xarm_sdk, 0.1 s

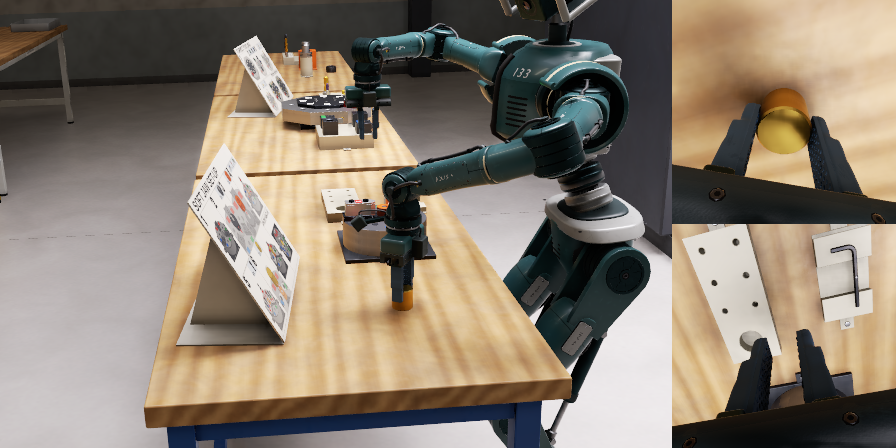R 397 -312 196, -1 0 -100, -100 0 1, 22. L 416 318 34, 1 0 -100, -52 -86 0, 40. Base. Camera 671 1836 692, -8 -94 -32, -100 9 -2
right.set_servo_cartesian([396.8, -311.9, 195.9, 179.7, 0.0, -89.9])
right.set_gripper_position(170)
left.set_servo_cartesian([416.0, 317.7, 33.7, -179.9, -0.3, -31.0])
left.set_gripper_position(306)
base.move(0.0, 0.0, 0.0)

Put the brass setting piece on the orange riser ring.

left.set_servo_cartesian([415.9, 317.0, 43.2, -179.9, -0.3, -31.1])
left.set_gripper_position(10)
base.move(-0.1, 0.1, 0.0)
